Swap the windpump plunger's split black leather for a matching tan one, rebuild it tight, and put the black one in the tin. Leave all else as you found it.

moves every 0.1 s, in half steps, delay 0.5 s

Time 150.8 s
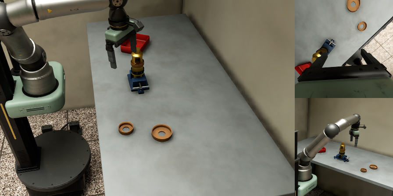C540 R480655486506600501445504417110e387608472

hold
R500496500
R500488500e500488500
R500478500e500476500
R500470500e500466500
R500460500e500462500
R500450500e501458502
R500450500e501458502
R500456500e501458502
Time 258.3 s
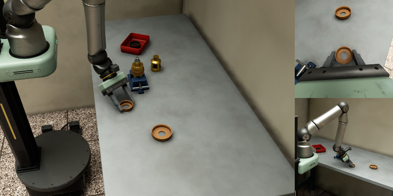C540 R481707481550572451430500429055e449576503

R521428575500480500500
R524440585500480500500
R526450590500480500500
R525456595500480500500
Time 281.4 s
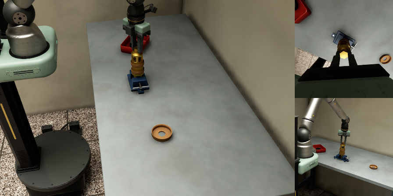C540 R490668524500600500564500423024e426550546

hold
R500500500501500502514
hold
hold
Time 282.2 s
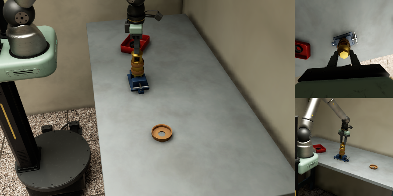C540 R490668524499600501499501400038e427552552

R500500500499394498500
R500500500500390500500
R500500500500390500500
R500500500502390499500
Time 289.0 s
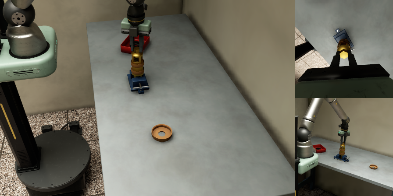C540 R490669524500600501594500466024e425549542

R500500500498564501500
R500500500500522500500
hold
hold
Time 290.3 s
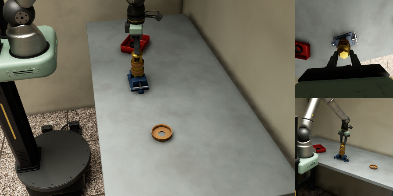C540 R490669524500600501499501400038e427552553

R500500500500390500500
R500500500502390499500
R498502501502390499500
R500500500500390500500
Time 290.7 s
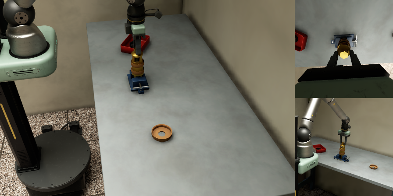C540 R490669524500600500533500405038e427551550

R500500500500390500500
R500500500500390500500
R500500500500390500500
R500500500502390499500
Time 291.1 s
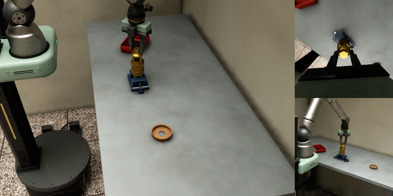C540 R490669524500600500592500461038e426549542

R500500500503390501500
R500500500500390500500
R500500500500390500500
R500500500500390500500
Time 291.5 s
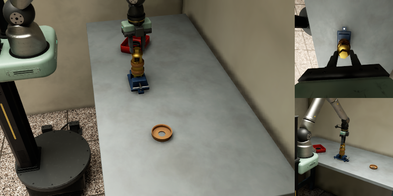C540 R490669524500600500591500542038e425548536

R500500500500390500500
R500500500502390499500
R500500500502390499500
R500502500500392500500
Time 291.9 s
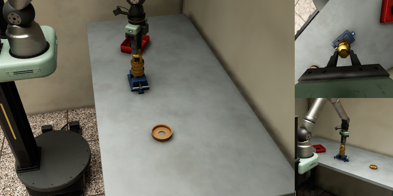C540 R490669524500600500529500596038e425548530

R498502501500390500500
R500500500500390500500
R500500500502390499500
R501500502502390499500
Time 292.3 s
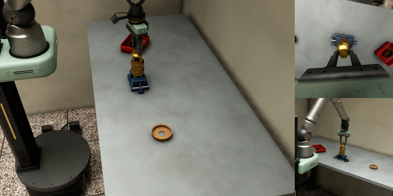C540 R490669524500600500448500585038e424548524

R500500500500390500500
R500500500500392500500
R500500500502392499500e498510459
R500500500502392499500
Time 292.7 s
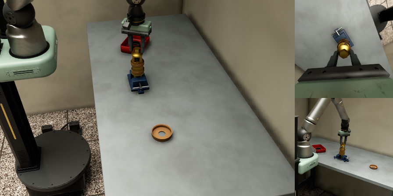C540 R490669524500600500402500519038e424549518

R500500500502404499500
R500500500500418500500
R500500500499440498500
R500502500502462499500
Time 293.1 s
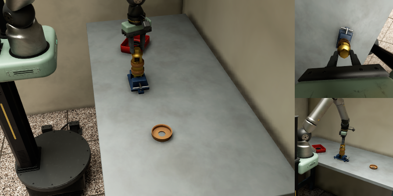C540 R490669524499600500420499440038e424550511

R500500500500482500500
R500500500500494500500
hold
hold
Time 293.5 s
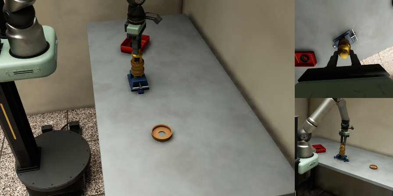C540 R490669524499600500481500402038e424553503

R500500500500502500462
hold
hold
hold
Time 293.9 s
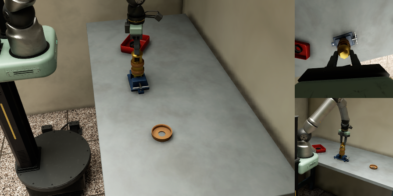C540 R490669524500600500500500400038e424553501

R501500502500508500500
R501500502500546500500
R501500502500588500500
R501500502500606500500
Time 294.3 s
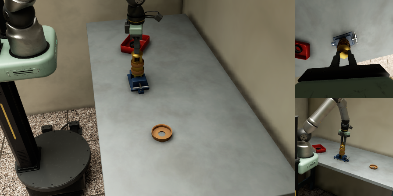C540 R490669524500600500499500400024e424553501

R501500502498610501500
R501500502498610501500
R501500502498612501500
R501500502499612503500
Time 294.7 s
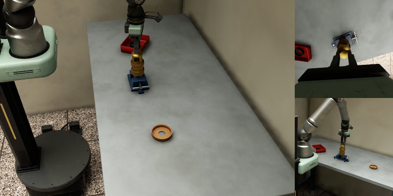C540 R490669524500600500484500401024e424553503

R501500502499610503500
R501500502499610503500
R501500502499612503500
R501500502499612503500
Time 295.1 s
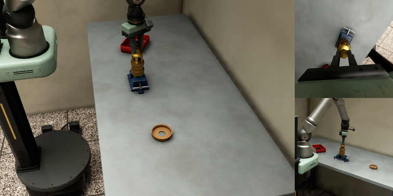C540 R490669524500600501417500444024e424550510

R501500502499612503500
R501500502499612503500
R501500502498610501500
R501500502500610500500
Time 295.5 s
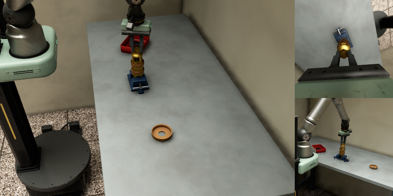C540 R490669524500600501403500524024e424549518

R501500502500612500500
R500500500498610501500
R500500500499610503500
R500500500499610503500
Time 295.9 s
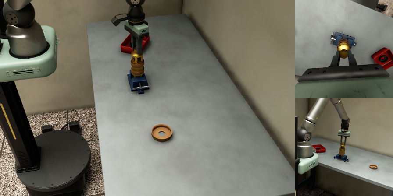C540 R490669524500600500453500589024e425548524

R500500500498610501500
R500500500498610501500
R500500500498610501500
R500500500498610501500
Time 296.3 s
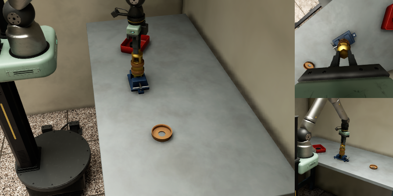C540 R490669524500600500534500594024e425548531

R500500500499610503500e503504524
R500500500499612503500
R500500500499608503500
R500500500499602503500
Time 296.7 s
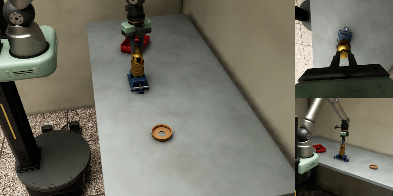C540 R490669524500600501593500537024e426549537

R500500500498594501500
R500500500498578501500
R500500500498564501500
R500500500500550500500
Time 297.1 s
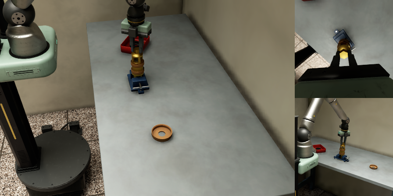C540 R490669524500600501590500456024e426549543

R500500500500540500500
R500500500500530500500
R500500500501526502500
R500498500501522502500
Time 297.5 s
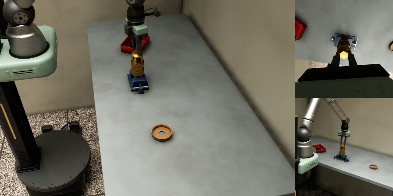C540 R490669524500600500540500408024e427551549

R500498500500518500500
R500500500500494500500
R500500500500490500500
hold
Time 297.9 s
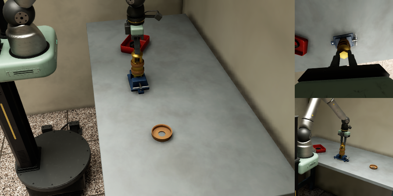C540 R490669524500600500509500400024e427552552

hold
hold
R500500500500506500500
R500500500500512500500
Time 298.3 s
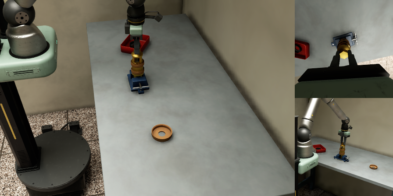C540 R490669524500600500504500400024e428552553

R500500500500516500500
R500500500500518500500
R500500500500516500500
R500500500500512500500
R500500500500510500500
R500500500500508500500
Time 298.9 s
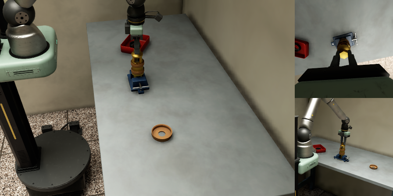C540 R490669524500600500503500400024e428552553

R500500500500498500500
hold
hold
hold
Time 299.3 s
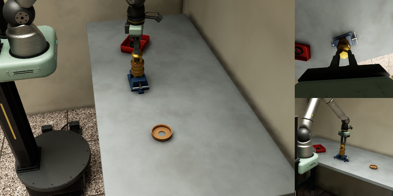C540 R490669524500600500495500400025e428553554

hold
R500500500500500500535
hold
hold
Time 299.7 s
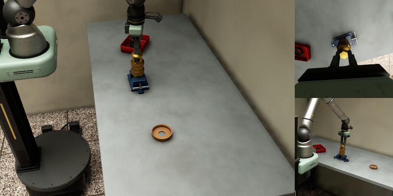C540 R490669524500600500495500400025e428553554

hold
hold
hold
R500482500
R500464500501498497500
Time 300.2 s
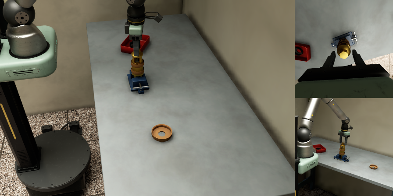C540 R490669524500600500495500400060e428553554

R494456495502492487500
R487460491504484478500
R484466490506480473500
R484472490506480473520
R484476490506480473500
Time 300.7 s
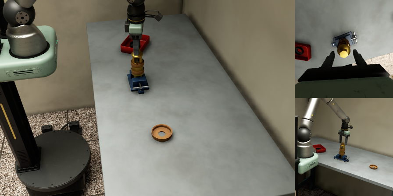C540 R490667524500600500495500400060e427552554

R485478492508480470500
R485480492508482470500
R482480491506482473500
R482478491506480473500
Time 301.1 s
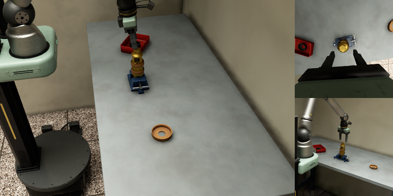C540 R488659522517599505507504400065e415544547

R481478491506478471500
R478480490506478471500
R478478490506480473500
R480478489504484478500
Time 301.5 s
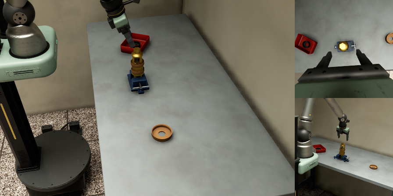C540 R484654521536592514522506403080e402538536

R482482491503488482500
R487488493502492487500
R491494497
R496496499501498497500
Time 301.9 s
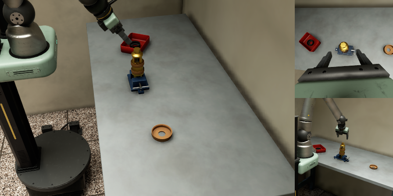C540 R479649518552582524538503408080e393536530

R500500500500498500500
hold
R500500500
hold
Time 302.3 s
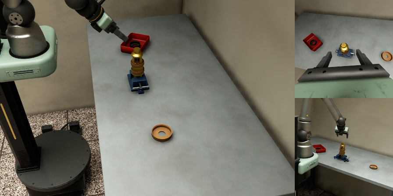C540 R476646516559574530545500411080e388535528

hold
hold
hold
hold
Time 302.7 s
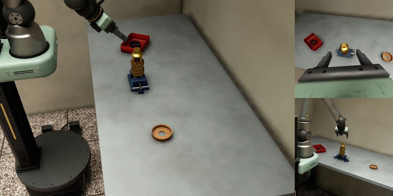C540 R476646516559574531546500411080e387535528

hold
hold
hold
hold
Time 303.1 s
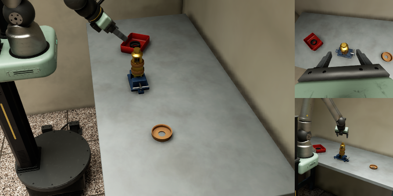C540 R476645516559574531546500411080e387535528

hold
hold
hold
hold
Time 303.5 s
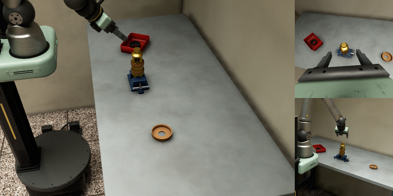C540 R476645516559574531546500411080e387535528

done
